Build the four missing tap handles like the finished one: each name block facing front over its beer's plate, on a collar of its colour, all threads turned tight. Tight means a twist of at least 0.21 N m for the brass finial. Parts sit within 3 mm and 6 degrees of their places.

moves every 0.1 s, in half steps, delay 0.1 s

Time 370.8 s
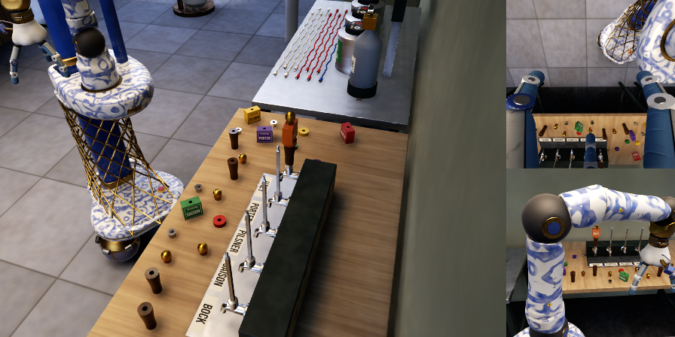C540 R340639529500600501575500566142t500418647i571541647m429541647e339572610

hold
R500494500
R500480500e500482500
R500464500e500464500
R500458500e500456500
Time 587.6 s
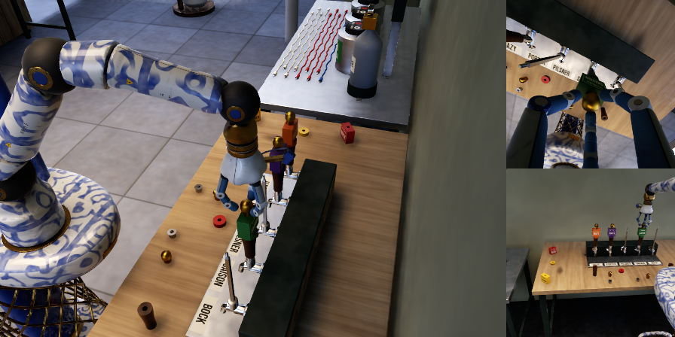C540 R492658405499600501473500404034t500475647i522512647m478513647e413579413

R500500500500394500500
R500500500501396498500
R500498500501394498500
R500500500500394500500
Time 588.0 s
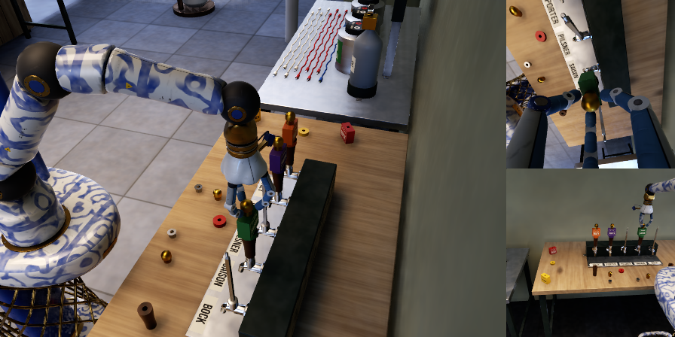C540 R492658405500600500552501415034t500475647i522512647m478513647e412579409

R500500500500394500500
R500498500500394500500
R498498499498394499500
R498500499499394497500
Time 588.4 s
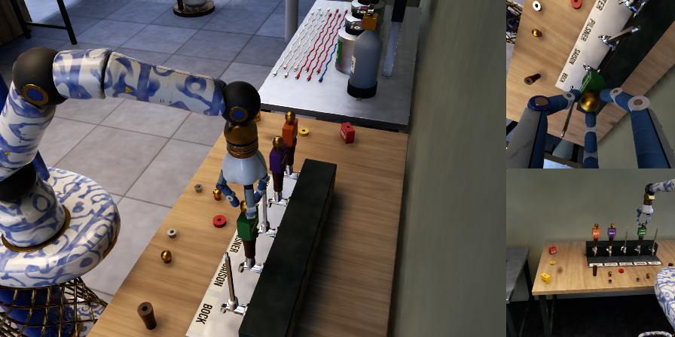C540 R492658405499600501598501480034t500475647i522512647m478513647e412580405

R500500500500394500500
R500500500500394500500
R500500500500394500500e499508473
R498498499500394500500
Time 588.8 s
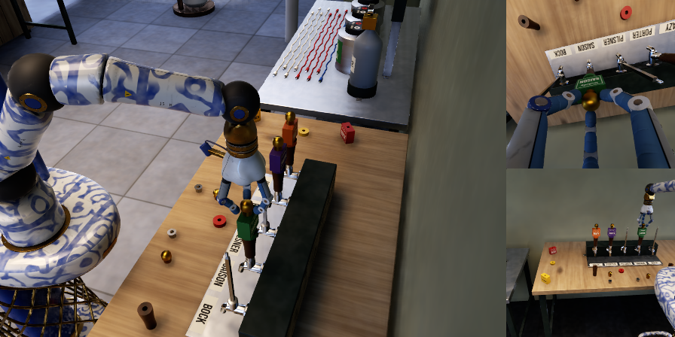C540 R492658405500600500582500558034t500475647i522512647m478513647e412581401

R501500498500394500500
R500500500500394500500
R500500500501394498500
R500500500501394498500
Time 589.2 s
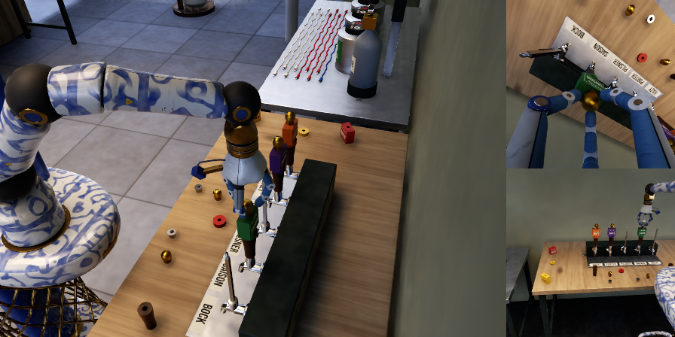C540 R492658405499600500513500599034t500475647i522512647m478513647e412583396

R498500499499394497500t500503500i498499500m503498500
R498498499499394497500t500505500i496498500m505497500
R500500500500394500500t500505500i496498500
R500500500500394500500t500505500i496498500m505497500
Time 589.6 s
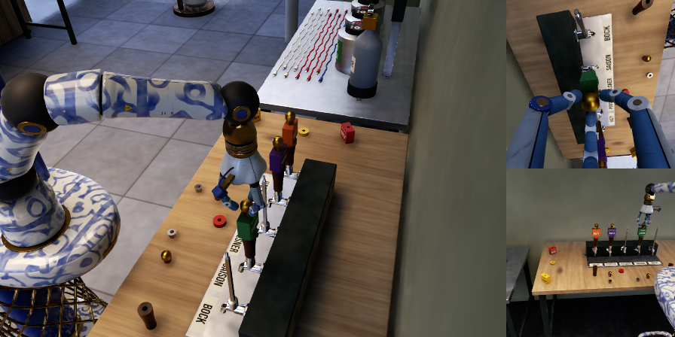C540 R492658405500600501436500577030t500478647i520511647m480512647e412584391

R500500500500398500500t500500499i496498500m501500500e504518473
R498500499498410499500t500502499i498499499m504499498
R500500500501434498500t500506497i495497497m508497496
R500500500500490500500t500509496i492494495m512494494
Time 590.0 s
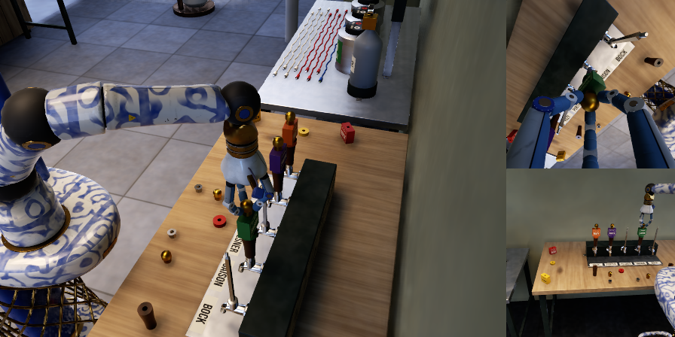C540 R492658405499600500401499511026t500479647i517510647m481510648e413588386

R498500499500546500500t500510496i490493495m513493494
R498498499500582500500
R498498499500600500500t500508497i491496496m510493495
R500498500499606502500t500509497i490495496m511492495
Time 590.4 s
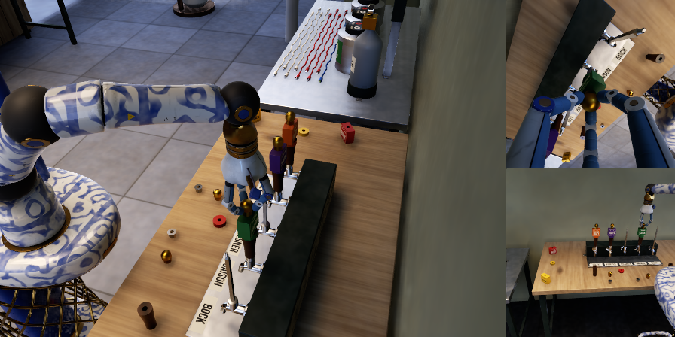C540 R492658405500600500406500534023t500481646i517509646m483510647e413587388

R500498500501606503500
R500498500500606500500i490495495
R500498500500606500500i489495495
R500498500500606500500
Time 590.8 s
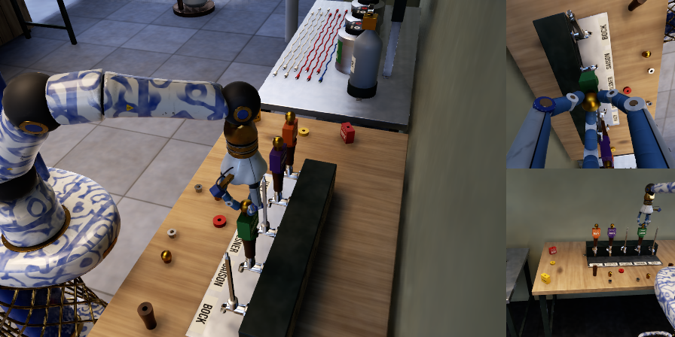C540 R492658405499600500460499592023t500481646i517509646m483510647e412584393

R500498500500606500500
R500498500502608501500
R500500500502608501500m510491494e500496513
R500500500499606502500
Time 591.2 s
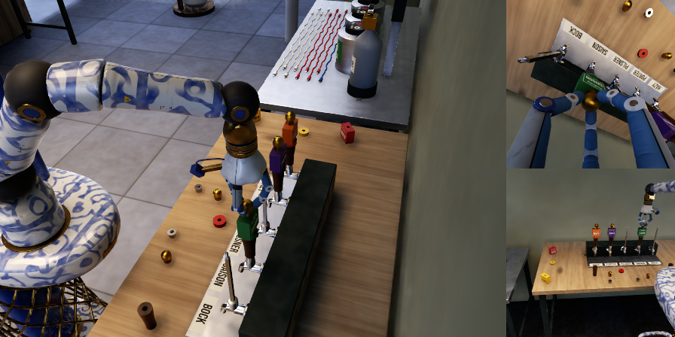C540 R492658405500600501540500592023t500481646i517509646m483510647e412582398

R500498500501606503500
R500498500502606501500
R500498500500608500500
R500500500500606500500
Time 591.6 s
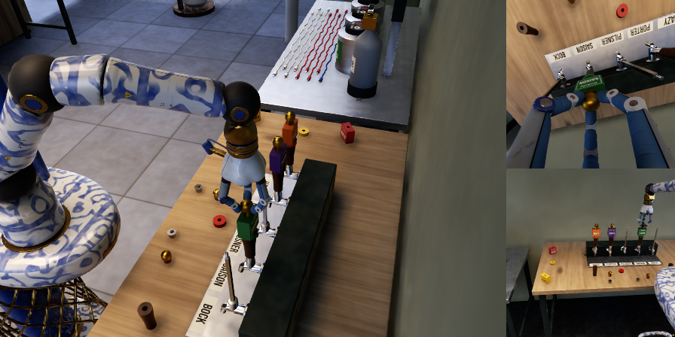C540 R492658405499600501594500533023t500481647i517509646m483510647e412581402

R500500500500606500500
R500498500500606500500
R500498500502606501500
R500500500502606501500i489496495m509491494
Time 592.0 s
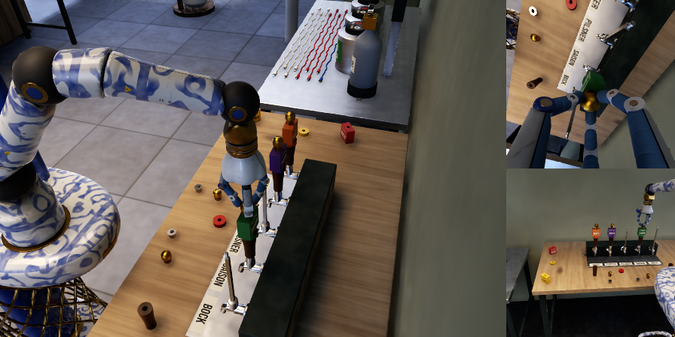C540 R492658405500600500584501445023t500481647i517509646m483510647e412580408

R500500500499608502500
R500498500499608502500
R500500500500606500500
R500500500500606500500
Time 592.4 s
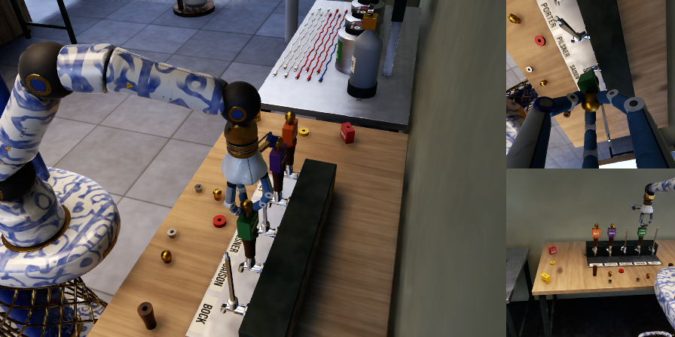C540 R492658405499600501526501404023t500481647i517510646m483510647e413579411

R500498500500606500500
R500500500500606500500
R500500500500606500500
R500500500499606502500
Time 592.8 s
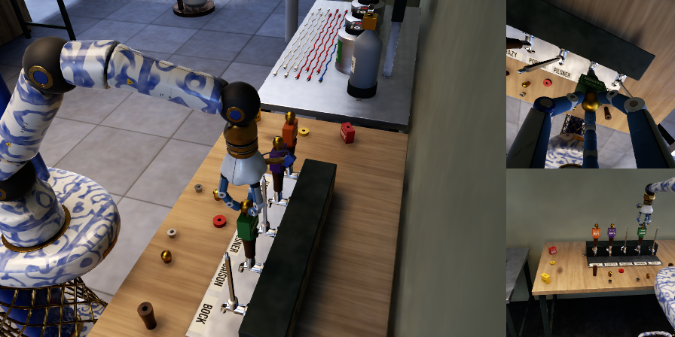C540 R492658405500600501447500415023t500481647i516510646m482510647e413579415

R499500502501604503500t500506497i493496496m508493496e501500512
R499498502500592500500t500502499i497499499m503498499
R499498502500572500500t500499500i500501500m499500500
R499500502500540500500t500499500i501501500m499500500
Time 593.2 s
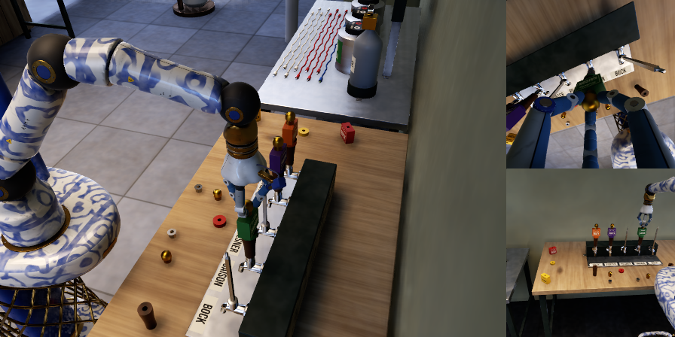C540 R492658404500600500403500476024t500480646i517510646m482510647e413579418

R500500500t500498500i501501500m498501500
Rt500497500i501501500m497501500
R500500500500500500500t500496500i502502500m496502500
Rm497501500
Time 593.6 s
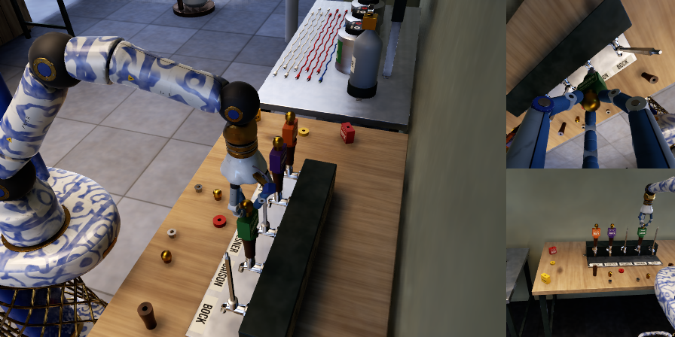C540 R492658405500600500400500493028t500478647i519511647m481511647e414579419

R500500500500496500500t500499500
R500498500500472500500t500499500
R498498499500444500500
R498500499500420500500i501500500m501500500
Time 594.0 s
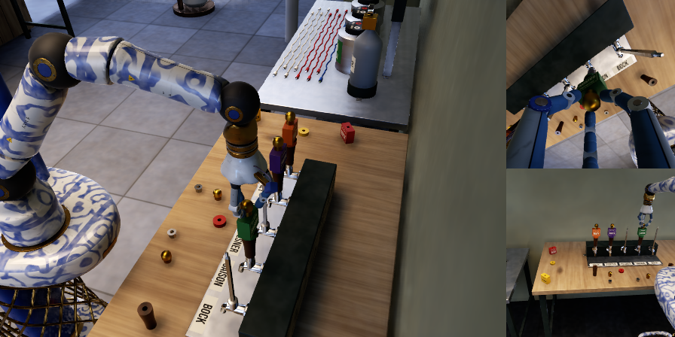C540 R492658405500600500401500484033t500475647i521512647m478512647e414579419

R500500500500406500500
R501500498498400499500
R500500500499398497500
R500498500501398498500
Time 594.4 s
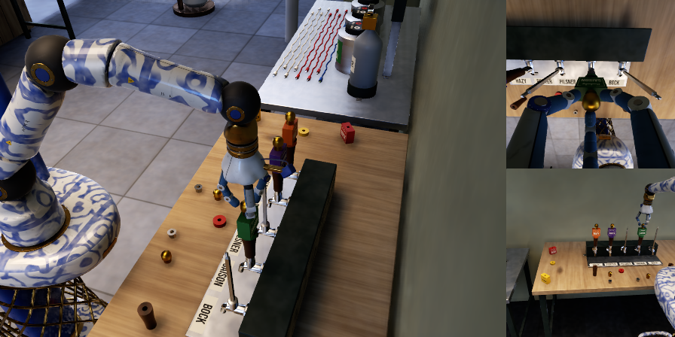C540 R492658405499600500433499426034t500475647i522512647m478512647e413579416

R498498499500398500500m500501500
R498500499500400500500
R500500500500400500500
R500500500500398500500
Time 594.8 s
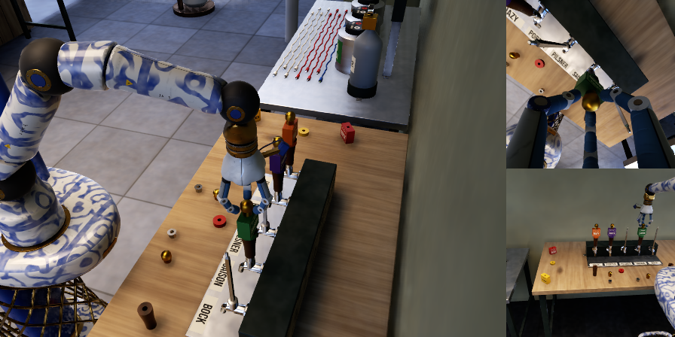C540 R492658405500600500515500401034t500475647i522512647m479513647e413579411

R500500500500398500500
R500500500501400498500e499504475
R501500498501398498500
R499500497498398499500
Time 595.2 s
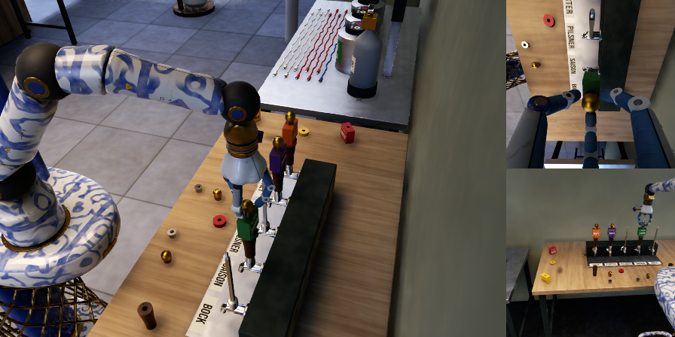C540 R492658405500600501580501441034t500475647i522512647m479513647e412580406

R500498500498400499500
R500498500500400500500
R500500500500398500500
R498500499500398500500
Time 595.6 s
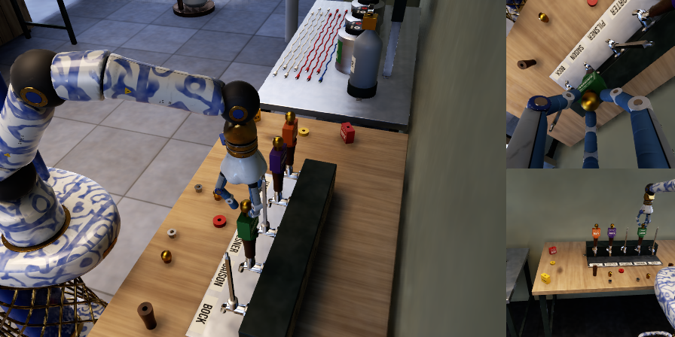C540 R492658405500600500600500505034t500475647i522512647m479513647e412580404

R498500499500400500500
R500500500500398500500
R500500500500398500500t500503500i497499500m503498500
R500500500501400498500t500505500i495497500m505497500
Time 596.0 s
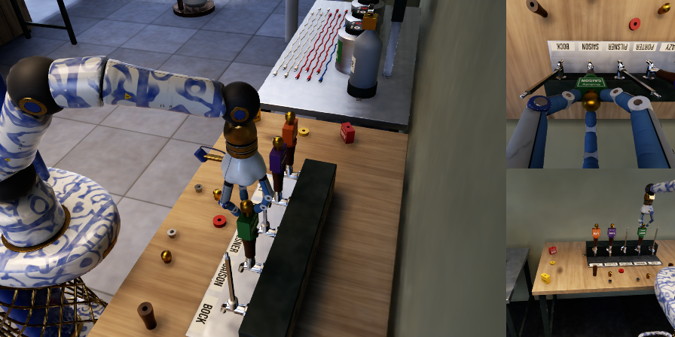C540 R492658405499600500567500574034t500475647i522512647m479513647e412581400

R500500500501398498500t500505500
R500500500498398499500t500505500i495497500m505497500e501510474
R500500500498402499500t500505500i499499500m501499500
R498500499500414500500t500502499i497498498m504498498
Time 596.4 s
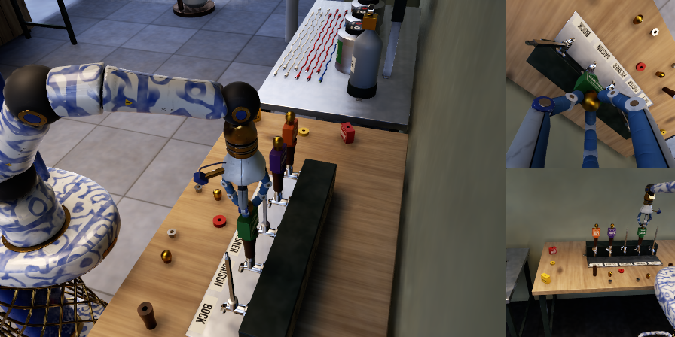C540 R492658405499600500495500600026t500479647i518511647m482510647e412583395

R500500500500436500500t500505497i493495496m508496496
R500500500500490500500t500508496i489492494m514494493
R500500500500542500500i490494495m512495494
R500498500500576500500t500507497
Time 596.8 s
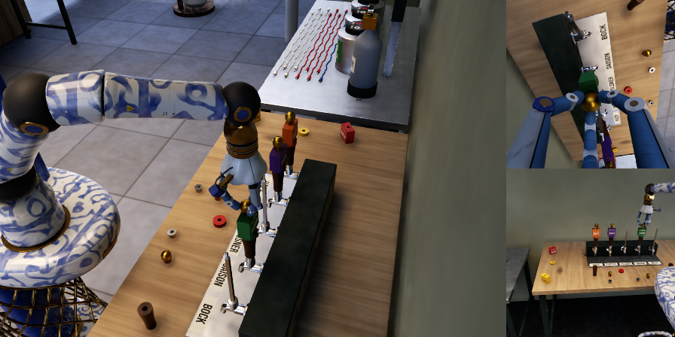C540 R492658405499600500456499590024t500481646i517510646m482510647e413584392

R500498500500592500500i489495495m511493495
R500498500500598500500t500508497i488495495
R500498500502600501500
R500498500502598501500m511492494
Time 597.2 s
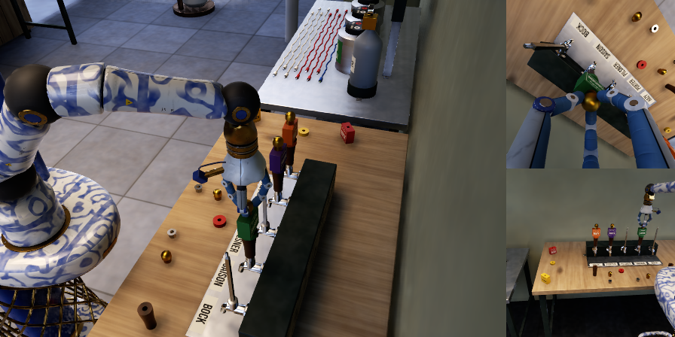C540 R492658405499600500520500598023t500481646i518509646m483510647e412582397

R500498500500598500500
R500500500500598500500
R500500500500598500500i487496494
R500498500499598502500
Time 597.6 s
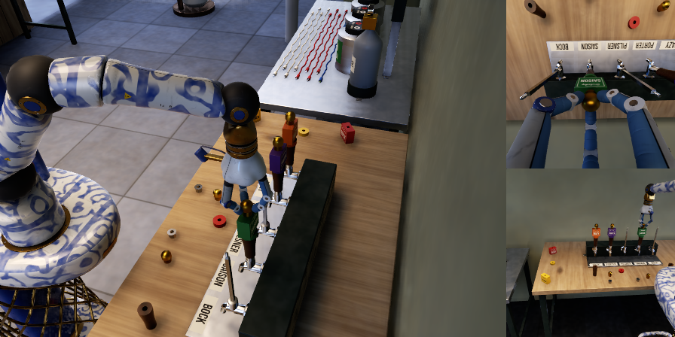C540 R492659405500600501582500558023t500481646i518509646m483510647e412581401

R500498500501598503500
R500500500502600501500
R500500500500600500500
R500498500500598500500
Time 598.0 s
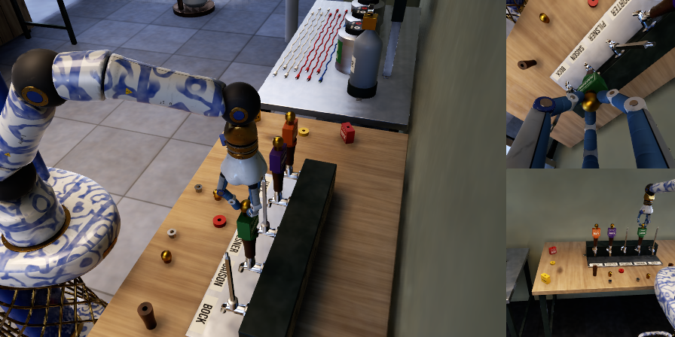C540 R492659405499600501597501476023t500481647i517509646m483510647e412580406

R500498500500594500500
R500498500500584500500e501500507
R500498500500568500500
R500498500500538500500
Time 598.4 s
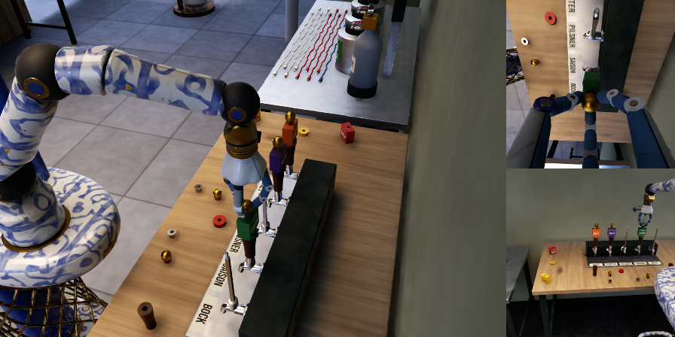C540 R492659405499600500565501424023t500481647i517509646m483510647e412580408

Ri488497495
hold
hold
hold
hold
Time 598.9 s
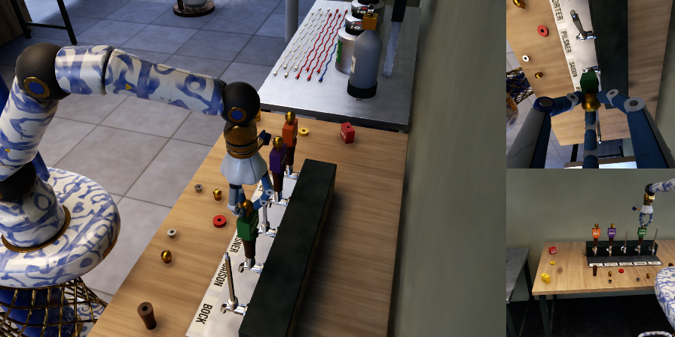C540 R492659405499600500552501415023t500481647i517510646m483510647e412579409

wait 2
R500498500500518500500t500515492i479492489m520488488
R500498500500536500500t500524486i469486479m530482478
R500498500500542500500t500527483i466484475m534480474
R500496500500542500500
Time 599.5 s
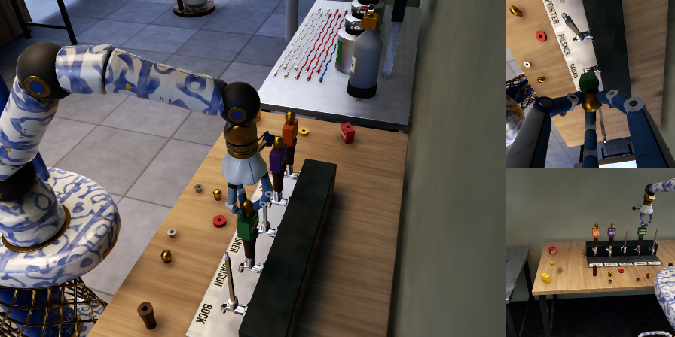C540 R492659405499600500540501408022t500482646i516510646m483510646e412579410

R500496500500542500500t500526484
R501496498500542500500
R500496500500540500500m534480474
R498496499500540500500
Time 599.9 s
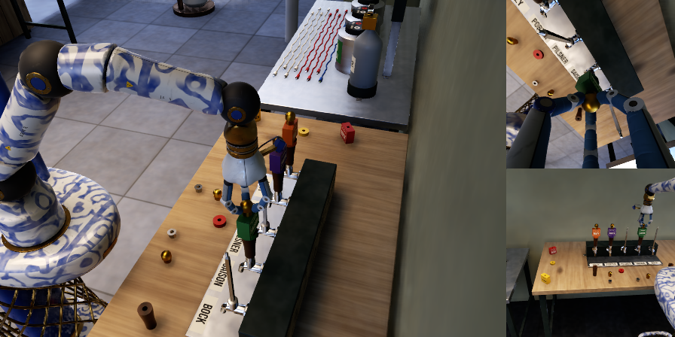C540 R492659405499600500509500400021t500482645i516509646m483510646e413579411

R498496499502542501500
R500496500502542501500
R500496500500542500500
R500496500500542500500
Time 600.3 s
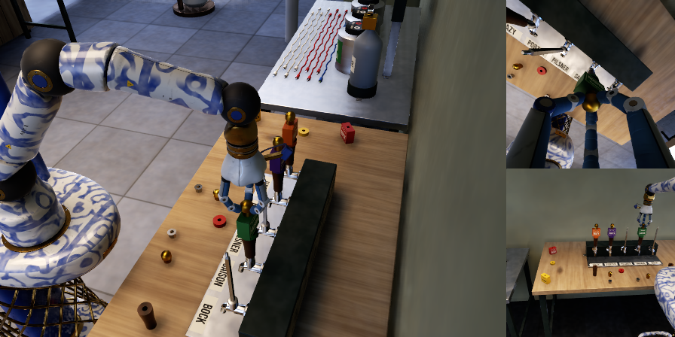C540 R492659405499600501478500403021t500482645i517509646m484511646e413579413

R500496500500542500500i465486475m532478474
R501496498500542500500
R500496500500542500500
R500496500500540500500
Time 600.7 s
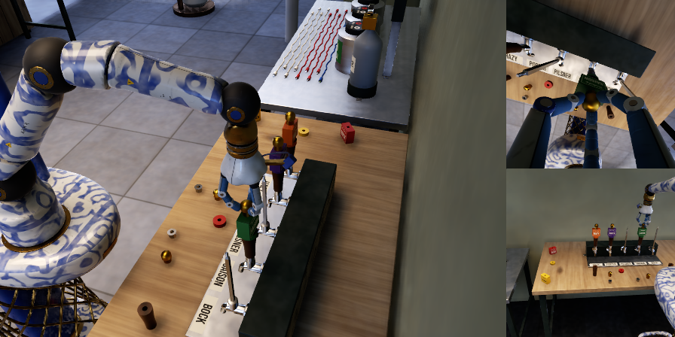C540 R492659405499600500448500415021t500482646i517508646m485511646e413579415

R501496498500530500500
R501496498500520500500i463487475m530476474
R501496498500516500500
R500500500500498500500i463489475m529475475
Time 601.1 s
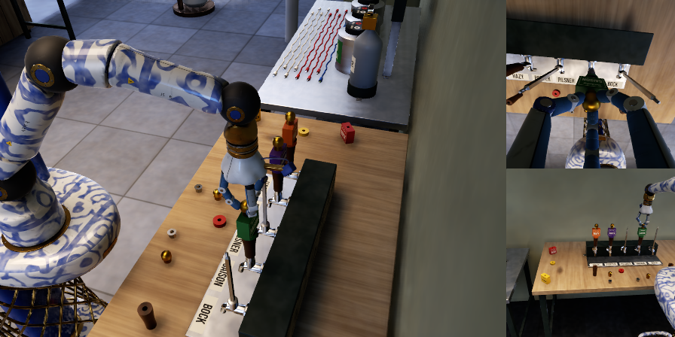C540 R492659405499600500430499428021t500482645i518508646m486512646e413579416

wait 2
Ri463489475m529474475
hold
Rt500522488i466489479m526477479
R500500500500496500500t500510495i485495493m512490493
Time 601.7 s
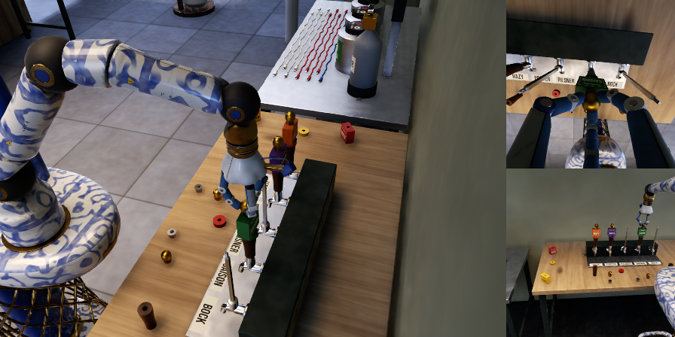C540 R492659405499600500431499427021t500482645i517508646m485511646e413579416

R500500500500490500500t500499500i500500501m500501500
R500500500500484500500t500499500i501500500m499501500
R500498500500478500500i499500500m501500500
R498484499500484500500i500500499m501500499
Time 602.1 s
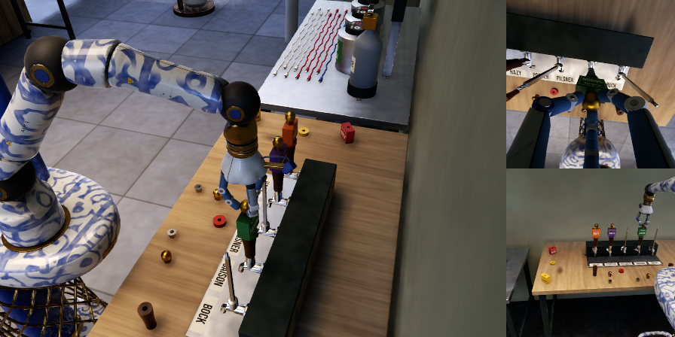C540 R492659405499600500437499422025t500480646i519509647m484512647e413579416

R495462502501492498500t500498499i502501499m499501499
R474450517501490498500t500490500i507505499m491504499
R451450534500482500500m490504500
R436476547500472500500t500492501m492502501
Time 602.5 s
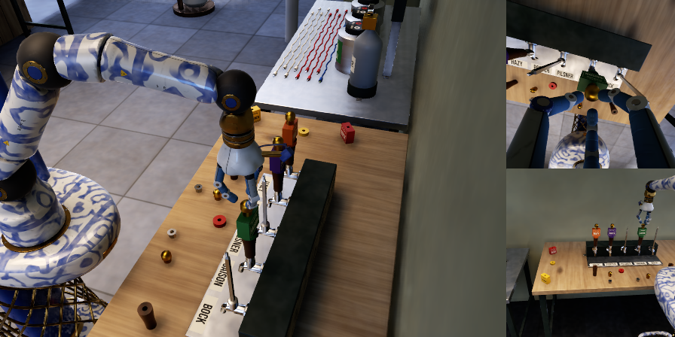C540 R488651407500600500447500415034t500475646i523512646m480514646e406574417

R429510553500468500500
R432542550502466501500i501501501
R442566543501466503500m499500500
R448576540499468502500
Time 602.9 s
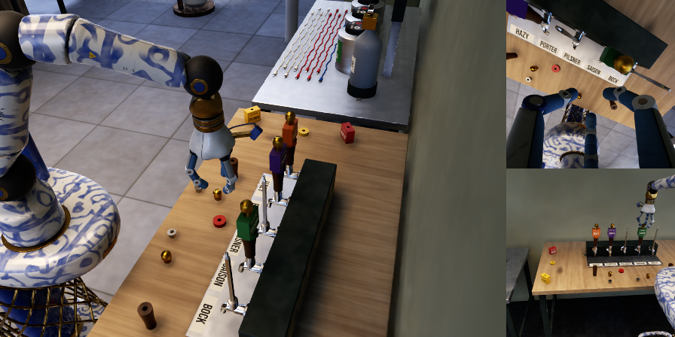C540 R473655419501600500470501405044t500470646i527515646m474516647e394568419

R449578538500468500500
R446578539500466500500
R447576537500466500500
R449576538500468500500
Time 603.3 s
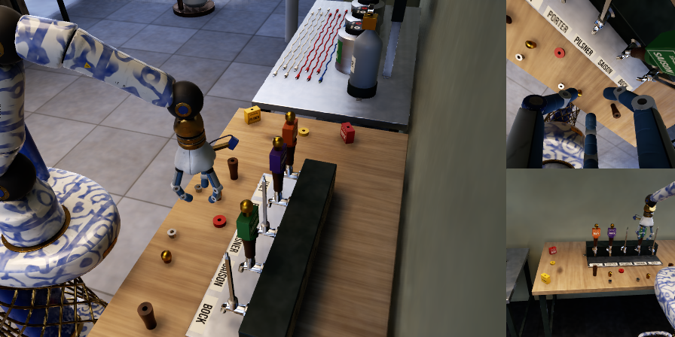C540 R463671426500600500492500400045t500470646i527515647m474516647e392567420

R449578538500468500500
R448578540502466501500
R448578540502466501500
R447576537500468500500
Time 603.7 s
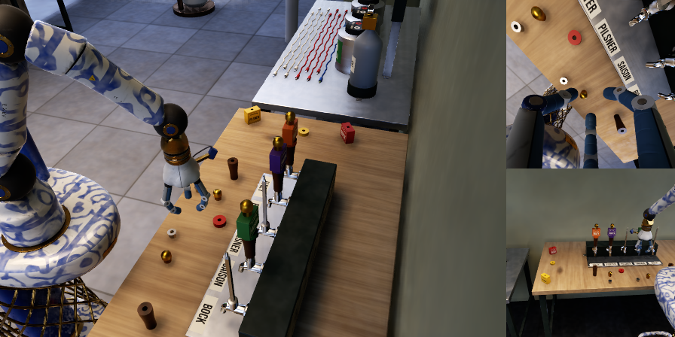C540 R451688435500600500518500402045t500470646i527515647m474516647e394568423

R449576538500468500500
R448576540500468500500
R449574538500468500500
R458560529500474500500
